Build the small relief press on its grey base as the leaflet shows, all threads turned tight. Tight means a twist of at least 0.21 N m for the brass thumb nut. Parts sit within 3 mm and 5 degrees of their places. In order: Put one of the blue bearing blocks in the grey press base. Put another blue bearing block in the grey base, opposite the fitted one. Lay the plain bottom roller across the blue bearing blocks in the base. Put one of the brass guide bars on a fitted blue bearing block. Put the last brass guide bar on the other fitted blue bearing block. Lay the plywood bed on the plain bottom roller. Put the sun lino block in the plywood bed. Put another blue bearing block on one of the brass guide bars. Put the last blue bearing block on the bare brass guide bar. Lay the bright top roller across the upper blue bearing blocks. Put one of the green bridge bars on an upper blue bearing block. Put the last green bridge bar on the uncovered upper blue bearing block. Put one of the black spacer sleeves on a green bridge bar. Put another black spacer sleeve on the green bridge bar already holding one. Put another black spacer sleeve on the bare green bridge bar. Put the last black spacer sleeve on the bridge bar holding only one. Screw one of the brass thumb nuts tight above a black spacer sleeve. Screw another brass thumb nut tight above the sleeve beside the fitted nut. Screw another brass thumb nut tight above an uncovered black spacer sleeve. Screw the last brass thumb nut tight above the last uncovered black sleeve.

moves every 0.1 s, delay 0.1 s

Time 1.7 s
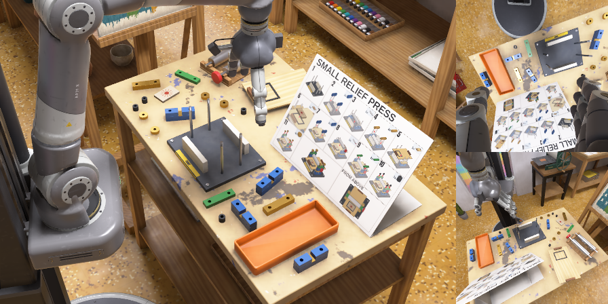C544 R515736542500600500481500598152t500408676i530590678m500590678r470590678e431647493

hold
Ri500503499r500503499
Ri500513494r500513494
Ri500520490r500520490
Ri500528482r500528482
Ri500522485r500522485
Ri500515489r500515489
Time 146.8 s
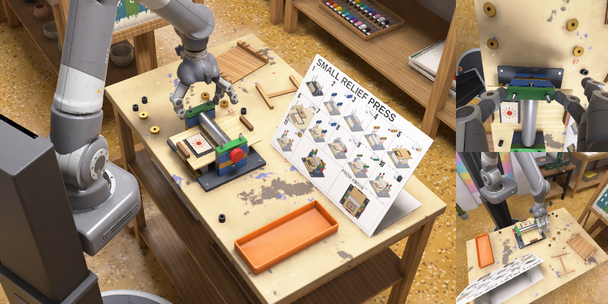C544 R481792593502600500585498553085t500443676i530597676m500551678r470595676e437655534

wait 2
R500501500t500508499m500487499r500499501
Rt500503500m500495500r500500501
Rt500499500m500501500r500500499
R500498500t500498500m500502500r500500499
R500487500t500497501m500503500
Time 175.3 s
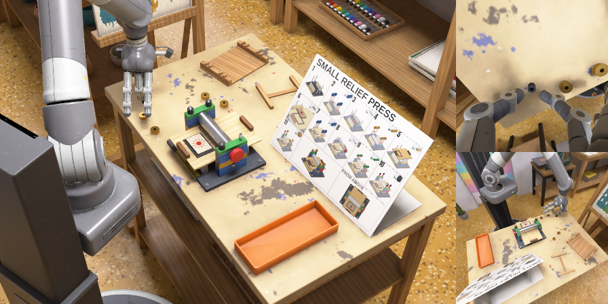C544 R434812633500600500497500400027t500474676i530624657m500524678r470624657e408677566

R500511500t500504500m500496500
R500505499m500495500
R500502499t500504500
Rt500504500m500495500
Rt500504500m500495500
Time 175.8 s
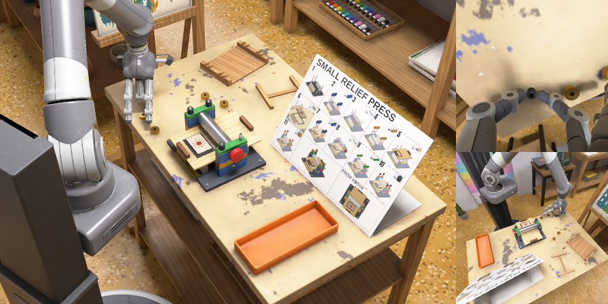C544 R434816633500600500497500400019t500477676i530624657m500519678r470624657e408678568

Rt500504500m500495500
Rt500499500m500499500
Rt500503499i500498502m500495498r500498502
Rt500506498i500494505m500490496r500494505
R501498500t500509497i500493506m500487495r500493506
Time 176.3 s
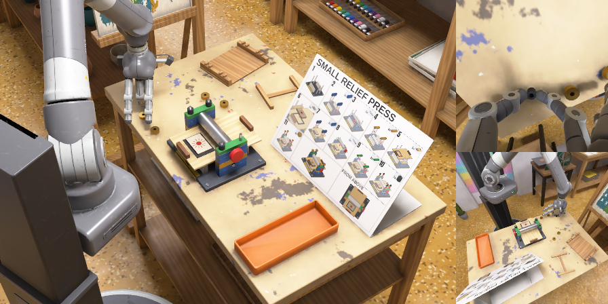C544 R434816633500600500497500400014t500479676i530624658m500516678r470624658e408678568

R501488500t500508497i500492506r500492506
R502476498t500509497i500492506m500487495r500492506
R507463492i500492506r500492506
R514456486i500492505r500492505
R523457478t500508497i500492505r500492505
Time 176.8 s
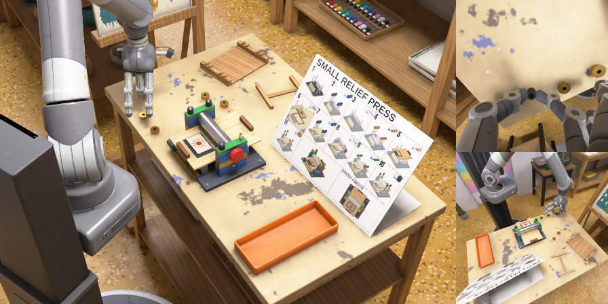C544 R437804631500600501497501400012t500480675i530612667m500515678r470612667e409669559

R530462471499499500500i500492505r500492505
R535469467i500492505r500492505
R538475465499499500500i500492505r500492505
R539479463499499500500i500492504r500493504
R540482461499499500500
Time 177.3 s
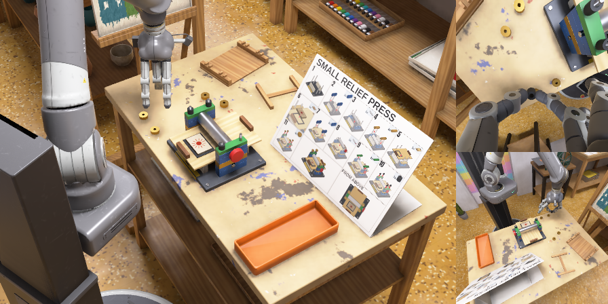C544 R455786614500600501499501400012t500481675i530600674m500515678r470600674e416657543

R540485461499499500500
R540487461499499500500i500498501
R540489461
R541489461
R541490461499499500500
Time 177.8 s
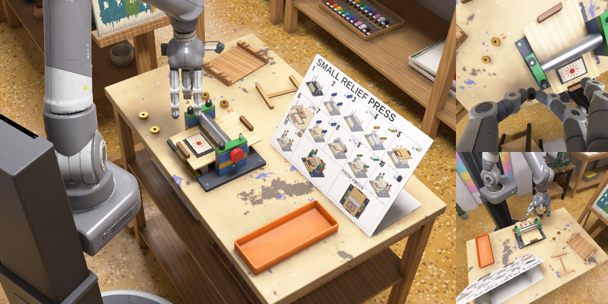C544 R477778592500600500501500400012t500481675i530595676m500515678r470597676e424651530

R541491461
R541494461500499500500
R541496461
R539502462499499499500
R535509466
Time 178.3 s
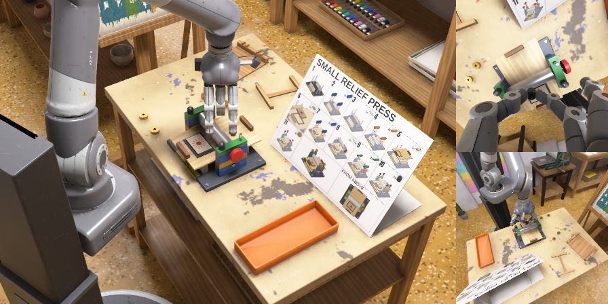C544 R500774570499600501503501400012t500481675i530595676m500515678r470597676e432650525

R523515477
R513517488
R505511496
hold
hold
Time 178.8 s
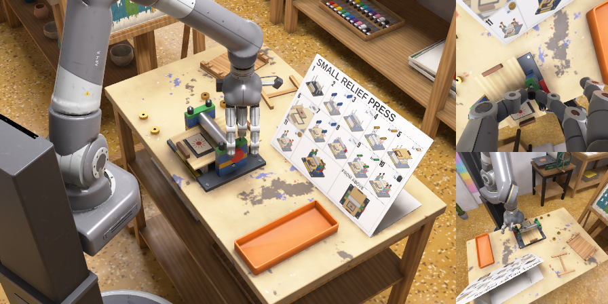C544 R509781561500600500503500400012t500481675i530595676m500515678r470597676e437653529

hold
R500500500
R500501500
R500502500498500500500
R500504500497500500500
R500505501
